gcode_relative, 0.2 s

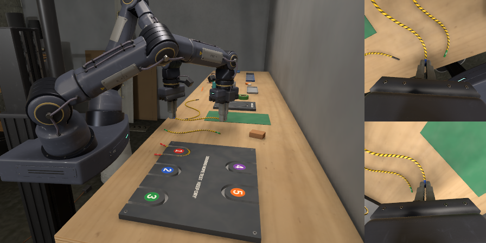R 559 112 905, 0 0 -100, 78 62 0, 4. L 354 135 905, 0 -1 -100, -60 -80 0, 4. Base. Camera 489 -828 1215, -9 94 -33, 100 9 -1

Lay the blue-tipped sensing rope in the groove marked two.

T1 G91 G1 X-8.3 Y-15.4 Z2.8 A0.0 B-0.1 C-6.9 S0.0
T2 G91 G1 X0.0 Y-9.7 Z3.1 A0.0 B-0.1 C1.3 S0.0
